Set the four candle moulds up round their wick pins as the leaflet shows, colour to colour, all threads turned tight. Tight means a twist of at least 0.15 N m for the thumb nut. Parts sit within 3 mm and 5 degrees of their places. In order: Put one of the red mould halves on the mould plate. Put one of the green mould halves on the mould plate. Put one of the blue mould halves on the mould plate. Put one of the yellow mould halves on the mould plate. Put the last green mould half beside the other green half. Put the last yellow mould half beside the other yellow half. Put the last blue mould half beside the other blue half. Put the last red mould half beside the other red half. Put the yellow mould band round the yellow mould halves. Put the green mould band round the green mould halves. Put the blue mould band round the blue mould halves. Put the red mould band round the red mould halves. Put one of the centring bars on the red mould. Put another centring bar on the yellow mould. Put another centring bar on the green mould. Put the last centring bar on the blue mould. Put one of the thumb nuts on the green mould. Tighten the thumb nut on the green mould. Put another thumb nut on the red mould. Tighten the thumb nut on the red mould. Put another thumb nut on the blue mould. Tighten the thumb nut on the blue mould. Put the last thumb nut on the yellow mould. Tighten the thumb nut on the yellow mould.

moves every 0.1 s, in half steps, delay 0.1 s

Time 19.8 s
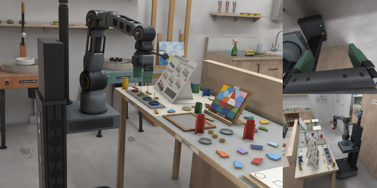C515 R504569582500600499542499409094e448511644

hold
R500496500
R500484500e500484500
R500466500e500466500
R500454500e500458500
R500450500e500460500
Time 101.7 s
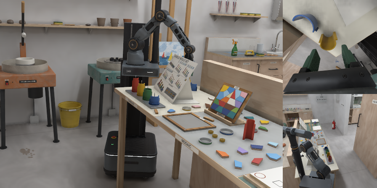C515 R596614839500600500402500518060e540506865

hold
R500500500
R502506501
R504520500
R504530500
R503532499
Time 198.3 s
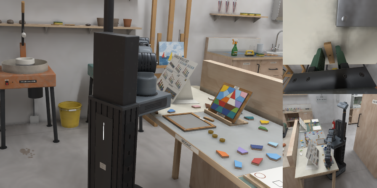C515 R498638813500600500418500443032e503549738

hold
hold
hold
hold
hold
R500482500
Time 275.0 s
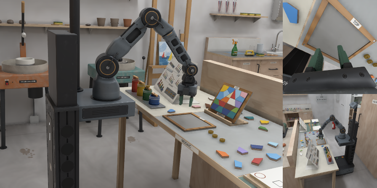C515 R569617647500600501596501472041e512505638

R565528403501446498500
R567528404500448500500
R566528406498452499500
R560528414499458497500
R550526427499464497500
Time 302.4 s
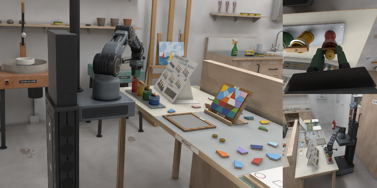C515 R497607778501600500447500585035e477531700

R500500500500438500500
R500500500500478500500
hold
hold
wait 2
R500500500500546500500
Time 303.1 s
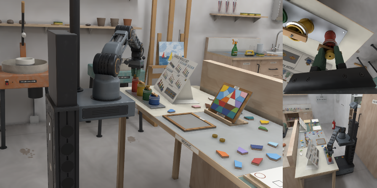C515 R497607778501600500414501551025e477531700

R500498500500592500500
R500498500500606500500
R500498500500606500500
R501498498501608498500
R501498498501608498500
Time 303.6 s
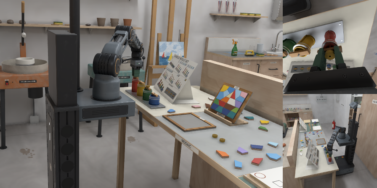C515 R497607778501600500472500596025e477531700

R501498498500606500500
R501498498500606500500
R502498496501610498500
R500498496501610498500
R500498496500606500500
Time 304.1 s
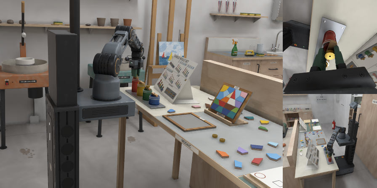C515 R497607778501600500568499573025e477531700

R500498496500606500500
R500498496500606500500
R498498495500606500500
R498498495501608498500
R498498495498608499500
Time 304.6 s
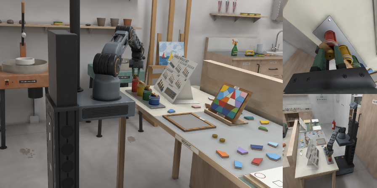C515 R497607778501600501598500480025e477531700

R498498495498606499500
R498498495498608499500
R497498496500608500500
R497498496500608500500
R497498496500608500500
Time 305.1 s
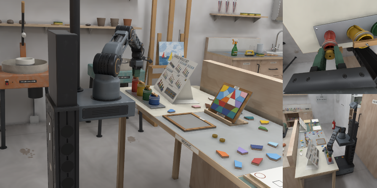C515 R497607778501600501533500406025e477531700

R497498496500608500500
R496498498500608500500
R496498498500608500500
R496498498500608500500
R496498498500606500500
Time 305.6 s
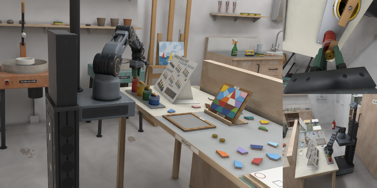C515 R497607778501600500436501423025e477531700

R498498499498608499500
R498498499498594499510
R497498501500516500500
R497498501500436500500
R497498501500398500500
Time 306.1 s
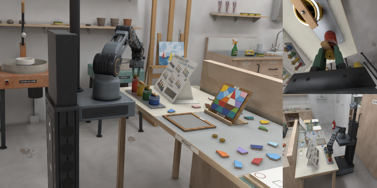C515 R497607778501600500400501491025e477531700

R500500500500390500500
R501500498500392500500
R501500498500394500500
R500500500499394502500
R500500500499392502500
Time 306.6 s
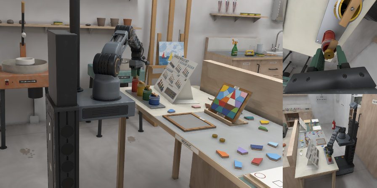C515 R497607778501600500450501414035e477531700

R500500500500392500500
R500498500500392500500
R500498500499392502500
R501500498499394502500
R501500498500394500500
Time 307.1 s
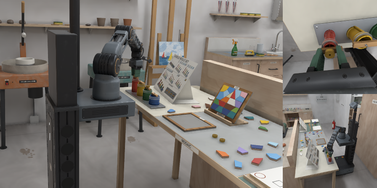C515 R497607778501600500557500418035e477531700

R500500500500392500500
R500500500500392500500
R500500500500392500500
R500500500500394500500
R500500500499392502500
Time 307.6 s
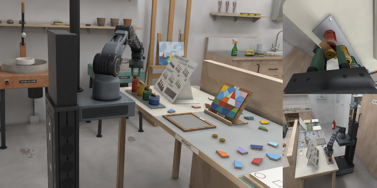C515 R497607778501600501600499506035e477530700

R500500500499394502500
R500500500500392500500
R500500500500394500500
R500498500500394500500
R501500498500392500500
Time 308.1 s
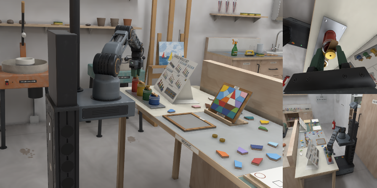C515 R497607778501600500546500589035e477531700

R501500498500392500500
R500500500500392500500
R500500500500392500465
R500500500500392500500
R500498500499398502500
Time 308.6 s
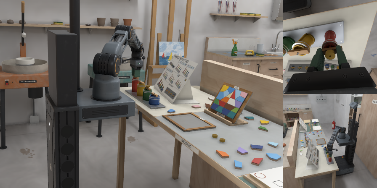C515 R497607778501600500448500586035e477531700

R500498500499438502500
R500500500500478500500
hold
hold
hold
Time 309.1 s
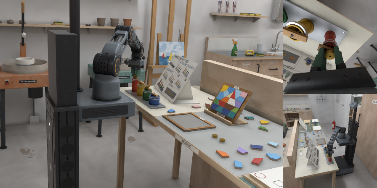C515 R497607778501600500414501551024e477531700

hold
R500500500500546500500
R500500500500592500500
R500500500501606498500
R500500500501608498500
R501500498500606500500
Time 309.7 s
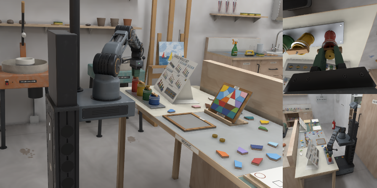C515 R497607778501600500463500593024e477531700

R501500498500606500500
R501500498500608500500
R501500498500608500500
R502498496500608500500
R500498496500608500500
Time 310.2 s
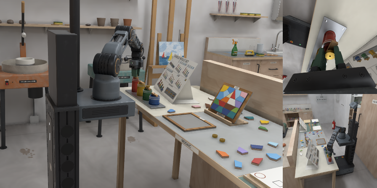C515 R497607778501600500560499580024e477531700

R500498496500608500500
R499500497498606499500
R500498496498606499500
R500498496500608500500
R500498496500610500500
